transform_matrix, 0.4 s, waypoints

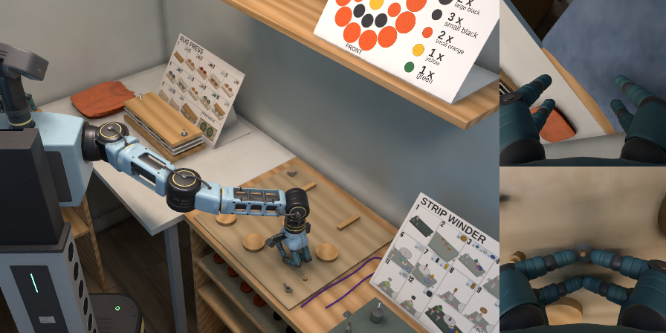R -126 -750 11, 0 0 -100, 87 50 0, 14, tips 19 -15 109, 19 16 109, -19 7 109, -19 -7 109. L 431 167 159, 3 -31 -95, 1 95 -31, 77, tips 19 47 131, 19 -47 131, -19 -47 131, -19 48 131. Base. Camera -1239 -587 1257, 78 -2 -63, -2 -100 1
right matrix: -0.497 0.868 -0.004 -0.126 0.868 0.497 0.000 -0.750 0.002 -0.003 -1.000 0.011; gripper: 0.014; thumb: 0.019 -0.015 0.109; index: 0.019 0.016 0.109; middle: -0.019 0.007 0.109; ring: -0.019 -0.007 0.109
left matrix: -0.999 0.008 0.034 0.431 -0.003 0.951 -0.309 0.167 -0.035 -0.309 -0.951 0.159; gripper: 0.077; thumb: 0.019 0.047 0.131; index: 0.019 -0.047 0.131; middle: -0.019 -0.047 0.131; ring: -0.019 0.048 0.131
base: 0.000 0.000 0.000

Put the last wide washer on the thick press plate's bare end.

right matrix: -0.497 0.868 -0.003 -0.127 0.868 0.497 0.000 -0.749 0.002 -0.003 -1.000 0.018; gripper: 0.000; thumb: 0.019 -0.011 0.107; index: 0.019 0.011 0.107; middle: -0.019 0.004 0.106; ring: -0.019 -0.004 0.106
left gripper: 0.078; ring: -0.019 0.047 0.131
